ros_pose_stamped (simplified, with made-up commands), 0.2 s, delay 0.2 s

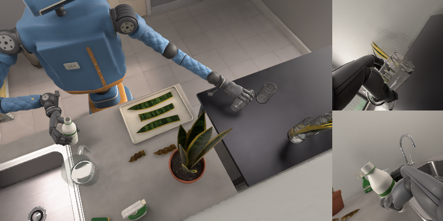R 456 -101 269, 62 71 -33, 78 -53 33, 37, tips 16 17 123, 26 69 125, 6 73 125, -15 76 121. L 413 810 79, 29 67 -68, -76 -27 -59, 64, tips 17 -6 124, 27 -86 125, 6 -88 125, -16 -88 121. Camera 893 224 1134, -45 11 -89, 27 96 -1
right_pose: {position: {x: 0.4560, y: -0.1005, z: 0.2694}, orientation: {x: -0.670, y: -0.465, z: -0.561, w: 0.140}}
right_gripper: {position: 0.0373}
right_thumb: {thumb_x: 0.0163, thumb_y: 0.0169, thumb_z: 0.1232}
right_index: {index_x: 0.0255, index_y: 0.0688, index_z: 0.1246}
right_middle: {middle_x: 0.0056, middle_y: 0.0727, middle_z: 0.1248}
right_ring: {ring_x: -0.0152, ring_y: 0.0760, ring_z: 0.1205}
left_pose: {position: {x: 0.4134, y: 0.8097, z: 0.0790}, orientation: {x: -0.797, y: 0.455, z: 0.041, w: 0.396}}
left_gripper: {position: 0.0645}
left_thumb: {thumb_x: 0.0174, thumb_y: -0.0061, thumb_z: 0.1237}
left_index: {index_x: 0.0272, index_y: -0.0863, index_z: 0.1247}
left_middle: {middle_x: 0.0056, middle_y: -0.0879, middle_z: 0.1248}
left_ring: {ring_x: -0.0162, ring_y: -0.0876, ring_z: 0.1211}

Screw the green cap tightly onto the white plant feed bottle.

right_pose: {position: {x: 0.4559, y: -0.1007, z: 0.2698}, orientation: {x: -0.670, y: -0.466, z: -0.561, w: 0.139}}
right_gripper: {position: 0.0224}
right_thumb: {thumb_x: 0.0192, thumb_y: 0.0479, thumb_z: 0.1152}
right_index: {index_x: 0.0245, index_y: 0.0510, index_z: 0.1196}
right_middle: {middle_x: 0.0056, middle_y: 0.0620, middle_z: 0.1219}
right_ring: {ring_x: -0.0153, ring_y: 0.0730, ring_z: 0.1201}
left_pose: {position: {x: 0.4158, y: 0.8096, z: 0.0797}, orientation: {x: -0.769, y: 0.477, z: 0.091, w: 0.415}}
left_gripper: {position: 0.0496}
left_thumb: {thumb_x: 0.0200, thumb_y: -0.0420, thumb_z: 0.1177}
left_index: {index_x: 0.0252, index_y: -0.0653, index_z: 0.1226}
left_middle: {middle_x: 0.0056, middle_y: -0.0771, middle_z: 0.1237}
left_ring: {ring_x: -0.0162, ring_y: -0.0819, ring_z: 0.1210}
